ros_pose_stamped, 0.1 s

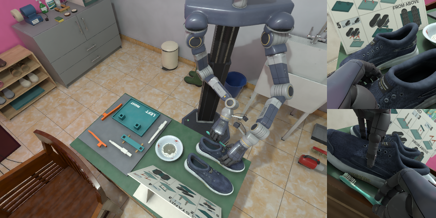R 467 -29 22, 22 -9 -97, 84 -50 24, 3, tips 16 35 124, 21 54 125, 3 52 124, -13 50 121, -28 52 109. L 577 -17 62, -20 -38 -91, -89 46 0, 71, tips 16 -1 124, 21 -86 125, 4 -89 125, -12 -92 121, -26 -89 109. Base. Camera 1005 -270 1039, -59 -9 -80, -9 99 -5
right_pose: {position: {x: 0.4670, y: -0.0291, z: 0.0224}, orientation: {x: 0.862, y: 0.493, z: 0.077, w: 0.093}}
right_gripper: {position: 0.0034}
right_thumb: {thumb_x: 0.0164, thumb_y: 0.0349, thumb_z: 0.1244}
right_index: {index_x: 0.0213, index_y: 0.0544, index_z: 0.1246}
right_middle: {middle_x: 0.0031, middle_y: 0.0523, middle_z: 0.1240}
right_ring: {ring_x: -0.0126, ring_y: 0.0504, ring_z: 0.1209}
right_little: {little_x: -0.0280, little_y: 0.0520, little_z: 0.1093}
left_pose: {position: {x: 0.5771, y: -0.0171, z: 0.0623}, orientation: {x: 0.505, y: -0.835, z: 0.113, w: 0.186}}
left_gripper: {position: 0.0712}
left_thumb: {thumb_x: 0.0159, thumb_y: -0.0014, thumb_z: 0.1243}
left_index: {index_x: 0.0212, index_y: -0.0863, index_z: 0.1253}
left_middle: {middle_x: 0.0042, middle_y: -0.0889, middle_z: 0.1253}
left_ring: {ring_x: -0.0120, ring_y: -0.0915, ring_z: 0.1214}
left_little: {little_x: -0.0256, little_y: -0.0894, little_z: 0.1090}
base: {forward: 0.0000, left: 0.0000, turn_left: 0.000}

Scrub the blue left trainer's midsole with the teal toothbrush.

right_pose: {position: {x: 0.4931, y: 0.0005, z: 0.0248}, orientation: {x: 0.861, y: 0.492, z: 0.082, w: 0.096}}
right_gripper: {position: 0.0000}
right_thumb: {thumb_x: 0.0175, thumb_y: 0.0670, thumb_z: 0.1094}
right_index: {index_x: 0.0201, index_y: 0.0388, index_z: 0.1175}
right_middle: {middle_x: 0.0046, middle_y: 0.0439, middle_z: 0.1198}
right_ring: {ring_x: -0.0115, ring_y: 0.0468, ring_z: 0.1192}
left_pose: {position: {x: 0.5763, y: -0.0159, z: 0.0575}, orientation: {x: 0.502, y: -0.837, z: 0.112, w: 0.186}}
left_gripper: {position: 0.0565}
left_thumb: {thumb_x: 0.0091, thumb_y: -0.0393, thumb_z: 0.1193}
left_index: {index_x: 0.0202, index_y: -0.0661, index_z: 0.1234}
left_middle: {middle_x: 0.0038, middle_y: -0.0797, middle_z: 0.1244}
left_ring: {ring_x: -0.0119, ring_y: -0.0866, ring_z: 0.1215}
left_little: {little_x: -0.0248, little_y: -0.0863, little_z: 0.1101}
